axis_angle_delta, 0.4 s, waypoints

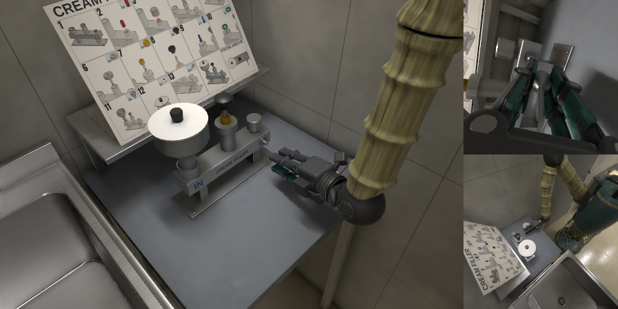R 666 -406 79, 93 -24 -27, -27 4 -96, 20. Camera 341 87 666, 51 -51 -69, -75 -66 -7

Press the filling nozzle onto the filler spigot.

position: 0.8 -1.8 0.1; rotation: -0.03 -0.90 0.43 16.3; gripper: 1.3
